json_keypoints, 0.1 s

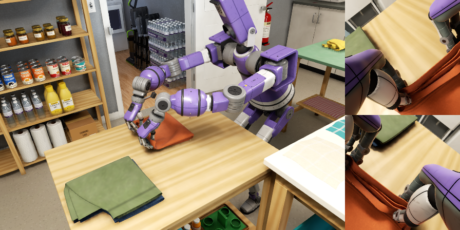R 701 -72 846, -19 6 -98, 97 17 -18, 2, tips 16 33 125, 22 51 126, 4 51 125, -13 47 122. L 708 55 848, -19 -6 -98, -97 18 17, 1, tips 16 -36 125, 21 -51 126, 4 -52 125, -13 -47 122. Base. Camera 1122 977 1590, -43 -74 -51, -85 53 -5
{"right": {"points": [723.6, -79.1, 964.1, 690.1, -73.4, 848.5, 711.7, -69.8, 844.5], "thumb": [16.1, 33.5, 124.9], "index": [22.5, 50.9, 125.9], "middle": [4.0, 50.5, 125.4], "ring": [-12.6, 47.5, 121.9]}, "left": {"points": [730.6, 61.7, 965.4, 697.9, 56.7, 849.6, 718.1, 52.8, 845.9], "thumb": [15.5, -35.6, 125.5], "index": [21.4, -51.3, 125.9], "middle": [4.4, -51.8, 125.2], "ring": [-12.7, -47.1, 121.7]}, "base": [0.0, 0.0, 0.000]}

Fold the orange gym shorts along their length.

{"right": {"points": [724.8, -78.6, 963.1, 692.5, -73.2, 847.3, 712.1, -69.9, 843.7], "thumb": [15.9, 47.8, 120.4], "index": [20.3, 40.2, 121.7], "middle": [4.4, 46.1, 123.1], "ring": [-12.5, 47.6, 121.8]}, "left": {"points": [731.6, 62.8, 963.5, 699.7, 58.1, 847.5, 719.1, 54.5, 844.0], "thumb": [16.4, -50.7, 120.4], "index": [20.2, -41.3, 122.7], "middle": [4.6, -48.2, 123.4], "ring": [-12.7, -47.4, 121.4]}}
